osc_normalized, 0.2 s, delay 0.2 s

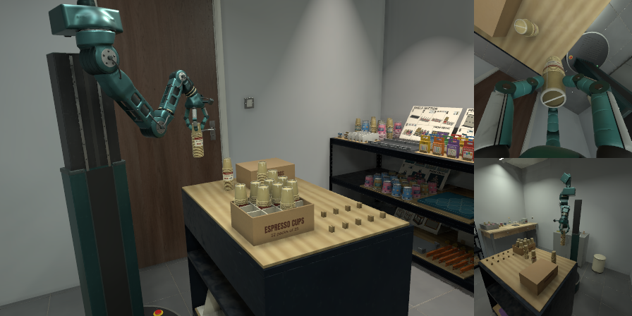R 12 452 339, -1 1 -100, -22 -98 0, 37, tips 0 -26 152, 24 14 151, -24 14 152. Base. Camera 1293 -519 534, -71 68 -22, 70 71 -5

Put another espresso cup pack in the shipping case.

[0.285, -0.104, 0.002, 0.019, -0.018, -0.159, 0.69, 0.000, 0.000, 0.000, 0.000, 0.000, 0.000, 0.000, 0.000, 0.000, 0.000, 0.000, 0.000]
